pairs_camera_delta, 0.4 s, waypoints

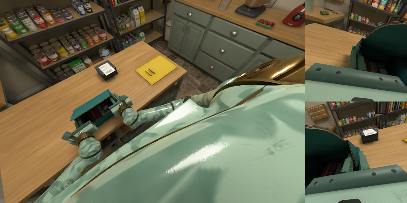R -232 -27 600, -66 -54 52, 74 -59 33, 20. L -392 97 534, -65 -55 52, 74 -60 29, 3. Base. Camera 622, 0 -48 -88

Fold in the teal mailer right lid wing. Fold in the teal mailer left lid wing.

R: position x=+8 y=+6 z=-3 rotation rx=-1.2 ry=+0.4 rz=-0.1 grip=+4 | L: position x=-1 y=+5 z=+4 rotation rx=-1.3 ry=+0.8 rz=-1.2 grip=-3 | base forward=+0 left=+0 turn_left=+0.0
